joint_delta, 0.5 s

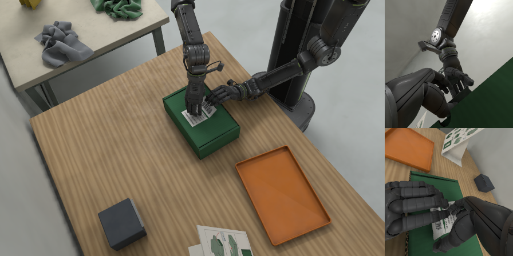R joints 60 20 -79 78 51 -61 31, 553 -13 883, -19 -8 -98, 85 50 -20, 68, tips 12 -2 105, 18 78 106, 4 80 105, -10 81 102, -23 81 90. L joints 4 1 -31 69 25 46 -24, 534 13 895, 95 -21 -21, -21 5 -98, 30, tips 14 -17 104, 18 -60 105, 3 -60 106, -10 -58 102, -23 -62 92. Torso joints 803. Base. Camera 1013 462 1872, -32 -38 -87, -69 72 -6

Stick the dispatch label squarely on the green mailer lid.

R500497499494504498496502t500500500i499503500m500501500r500499500l500501500 L489504502520501491496511t497509500i500499500m500499500r500497500l500499500 B500500500
